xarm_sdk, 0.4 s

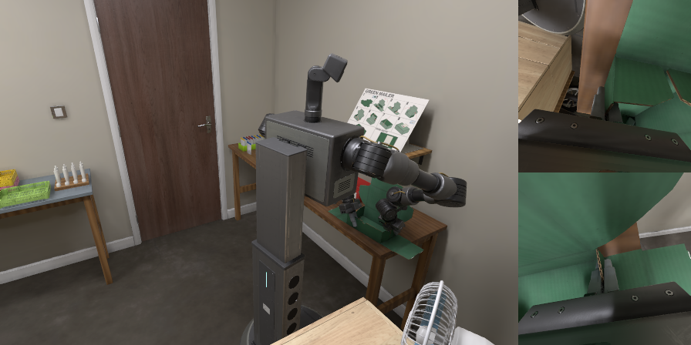R 491 -196 26, 56 -5 -83, -9 -100 0, 2. L 391 -34 31, -2 -49 -87, 100 -8 3, 3. Base. Camera -825 -777 928, 56 72 -41, 78 -62 -1
right.set_servo_cartesian([491.0, -195.8, 25.7, -180.0, -33.9, -4.9])
right.set_gripper_position(17)
left.set_servo_cartesian([391.0, -34.1, 30.8, 178.2, 29.1, 84.3])
left.set_gripper_position(20)
base.move(0.0, 0.0, 0.0)

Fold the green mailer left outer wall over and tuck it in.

right.set_servo_cartesian([489.8, -194.2, 21.6, -179.8, -35.8, -4.9])
right.set_gripper_position(0)
left.set_servo_cartesian([391.6, -17.8, 57.4, 178.8, 29.0, 83.5])
left.set_gripper_position(216)
base.move(-0.1, 0.0, 0.0)
